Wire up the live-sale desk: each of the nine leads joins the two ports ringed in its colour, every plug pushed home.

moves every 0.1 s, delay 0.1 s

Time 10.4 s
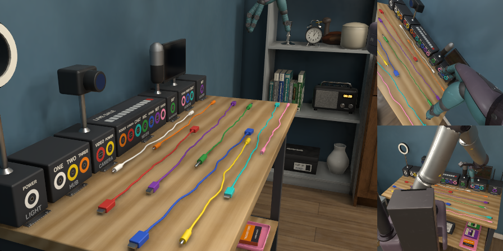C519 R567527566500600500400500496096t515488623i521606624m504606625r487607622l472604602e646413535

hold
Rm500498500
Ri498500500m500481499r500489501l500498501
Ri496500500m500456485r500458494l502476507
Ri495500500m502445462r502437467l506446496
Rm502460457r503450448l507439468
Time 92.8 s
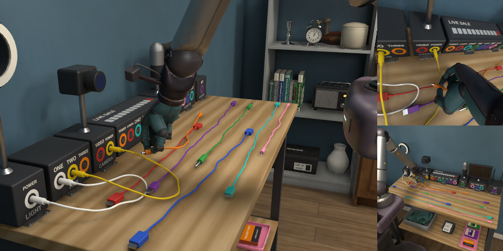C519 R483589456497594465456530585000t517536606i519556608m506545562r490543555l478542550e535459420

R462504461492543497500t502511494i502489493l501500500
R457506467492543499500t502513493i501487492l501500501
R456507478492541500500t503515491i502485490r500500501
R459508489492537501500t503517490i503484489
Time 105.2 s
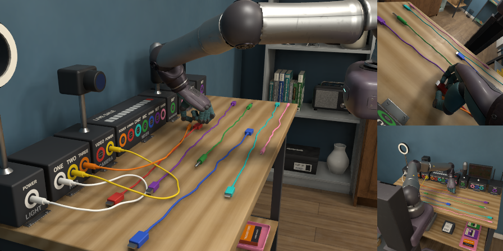C519 R510598543492598520599511487011t517529607i517566608m507543574r490540566l479539559e534516465

R492490487500500496500i500500499
R488493481500500494500i500498499
R486496480499500494500
R486497480499500494500
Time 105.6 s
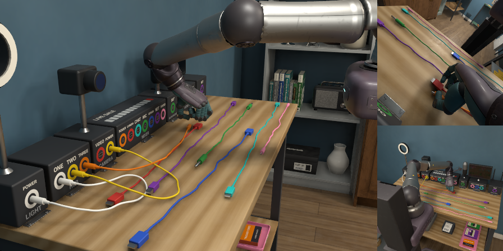C519 R507595538497598520599506487012t517528607i517566608m506543574r490540566l479539559e534516465

R489498484499500495500
R493499489
hold
hold
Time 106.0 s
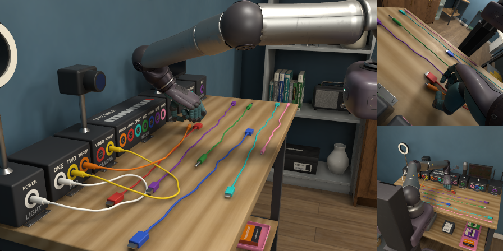C519 R504595533502598519599501487011t517528607i517566608m507543574r490540566l479539559e534517465

hold
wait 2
R503500506500500503500
R505501512501501506500
R506502518501501508500
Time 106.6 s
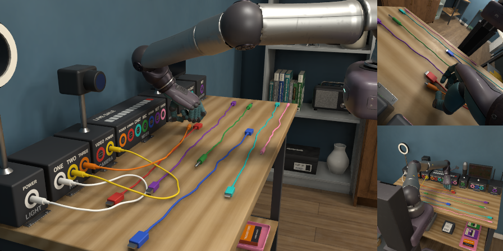C519 R504595534501598519599502487011t517528607i517566608m506543574r490540566l479539559e534517465

R507504520501501508500
R506506517
R504508512
R502508506e500509504
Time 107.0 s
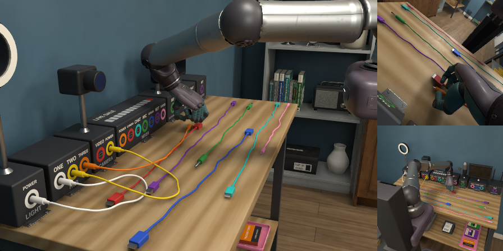C519 R505596540493598520598510486011t517528607i517566608m507543574r490540566l479539559e534515466

R501507503
hold
R501502500
hold
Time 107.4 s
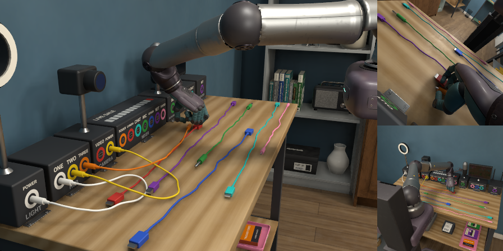C519 R505598540493598520598510486011t517528607i518565607m506543574r490540566l479539559e534517467

hold
R504498502500502500500
R507495503500505498500i500501501
R512494505500509496500
R515495507499512495500
R517498508498513494500
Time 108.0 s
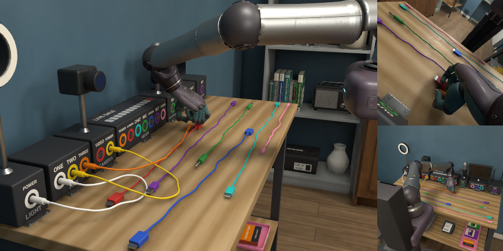C519 R507597541496598520598508481011t517529607i518566608m506543574r490540566l479539559e534517469

R517501508498513494500
R513507506498510495500
R508511504
R504513502500503499500
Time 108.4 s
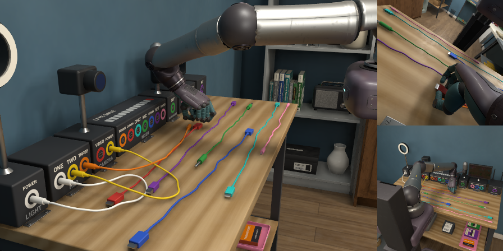C519 R512598543505598518594501467011t517529607i518566608m506543574r490540566l479539559e534519475

R502511500500501500500
R501507500
hold
hold
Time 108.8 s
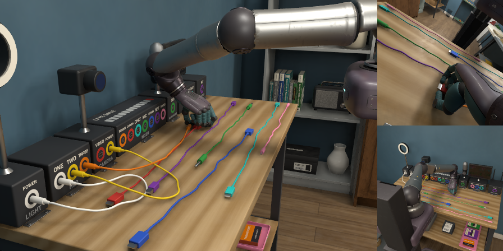C519 R513601544507598518594500465011t517529606i518566608m506543574r490540566l479539559e534521477

hold
Rt500505500i500495500
R501500501
Ri500495500
Rt500499500i500499499
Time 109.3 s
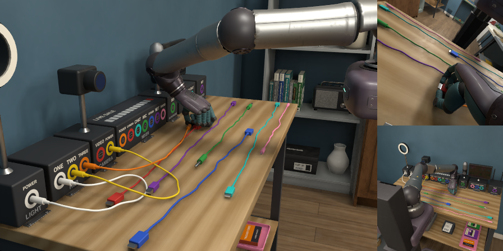C519 R513601544507598518594500465007t517532606i518563608m507543574r490540566l479539559e534521478

Rt501502498i501496497m500500498r500500499l500500499
Rt501505497i501493496m500500497r500500497l500500497
Rt501506497m500500497l501500497
Rt500507497i501492497m500500497r500500497
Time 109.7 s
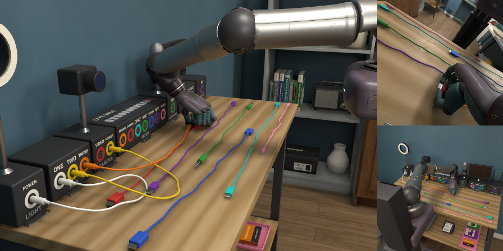C519 R513602544507598518594500465007t518531606i518562607m507543572r490540564l479539558e534521478

Rt500506498i501493498m500500497r500500497l501501498
Rt500503499i501495499m500500497l500500498
R503499501i501496498m500500497r500500497l500500498
R507500501m500500497r500500497l500500498
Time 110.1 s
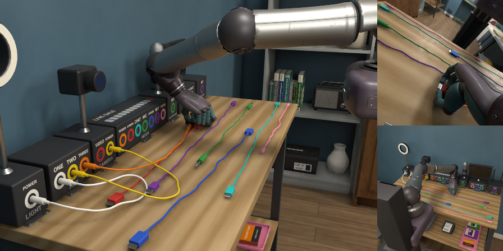C519 R513602544507598518594500465007t518531606i518562608m507543569r490540561l479540555e534521478

R511499502m500500497l500501498
R513499502m500501498r499501499
R514499503l500501499
R513499502r500502500
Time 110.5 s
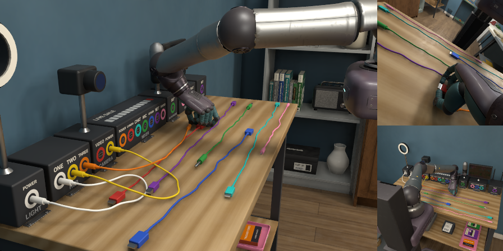C519 R516602544507598518594500465007t518531606i518562608m507544565r490541558l479541553e534520476

R511499502
hold
hold
hold
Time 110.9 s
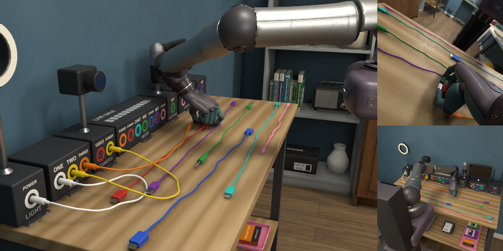C519 R519601545507598518594500465007t518531606i518562608m507544565r490542558l478541552e534519475

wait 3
R502500500e500504500
Re500506499
hold
R501500500
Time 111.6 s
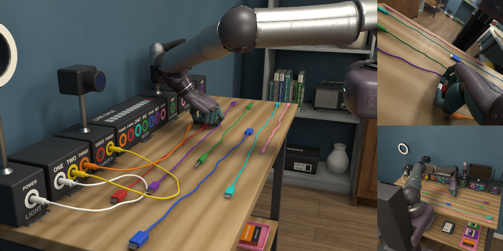C519 R519601545507598518594500465007t518531606i518562608m507544565r490542558l479541552e534520474

hold
hold
Rt500502499i500496499m500500501l500500501
Rt500500499i500499499m500499504r500498503l501499503
Rt500498500i500502499m500500506r500498504l500499503
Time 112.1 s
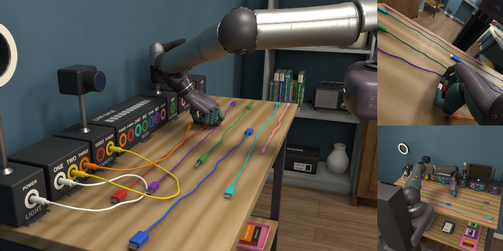C519 R519602545507598518594500465007t518531606i518562608m507544565r490542558l478541552e534521474

Rt500497501i500503500m500500506r500499503l500498506
Rt499497501i499503500m500500506r500500502l500499504
Rr500500502l500500503
hold
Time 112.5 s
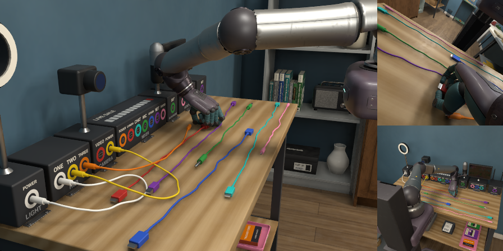C519 R519602545507598518594500465011t518529606i518565608m507544572r490540562l478539558e534521474

R501499500r500500502
R501496500r500500502
R501490500
R498485498
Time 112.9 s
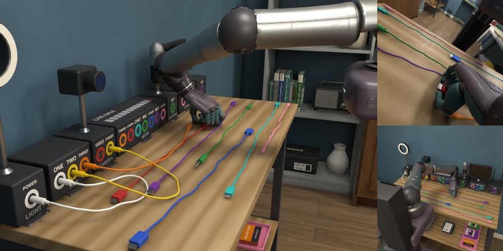C519 R519601545507598518594500465012t517528607i517566608m507544574r491540565l478539559e534521474

R492483493500499500500
R485486488500496500500
R479490483500492500500
R476494480500489500500
